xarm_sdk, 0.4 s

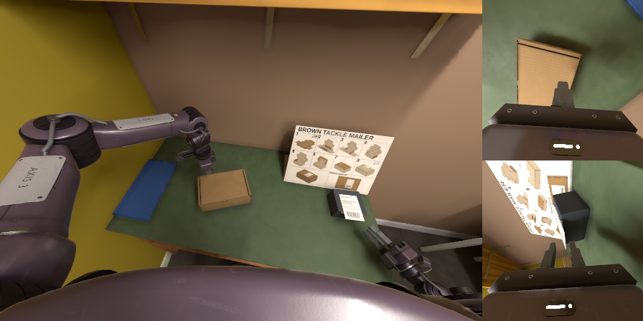R 318 -499 89, 90 39 -17, -20 2 -98, 26. L 533 165 152, 0 0 -100, 93 37 0, 0. Base. Head 2 52. Camera 130 0 758, 61 2 -79, 4 -100 0
right.set_servo_cartesian([317.8, -499.2, 89.0, -100.0, 5.7, -67.4])
right.set_gripper_position(203)
left.set_servo_cartesian([533.2, 165.5, 151.8, -179.9, 0.1, 111.8])
left.set_gripper_position(0)
base.move(0.0, 0.0, 0.0)
head.move(2.0, 51.9)

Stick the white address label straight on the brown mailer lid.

right.set_servo_cartesian([326.1, -494.9, 87.1, -100.1, 5.8, -67.4])
left.set_servo_cartesian([533.2, 165.4, 151.6, -179.9, 0.0, 111.8])
left.set_gripper_position(2)
head.move(2.1, 51.9)
